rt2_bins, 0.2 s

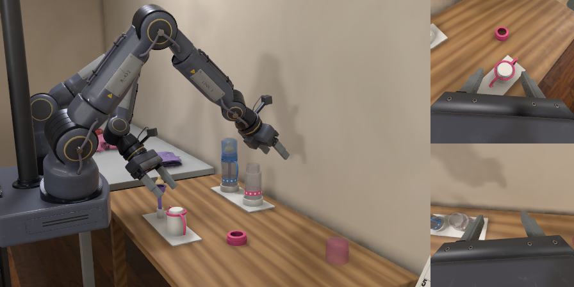R 645 -226 217, 70 12 -71, 17 -99 0, 74. L 325 -146 133, 45 -54 -71, -77 -64 0, 74. Base. Camera -165 -1463 595, 43 87 -23, 89 -45 -2

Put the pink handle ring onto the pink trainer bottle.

0 128 128 128 128 128 128 83 127 118 116 128 128 129 83 128 128 128
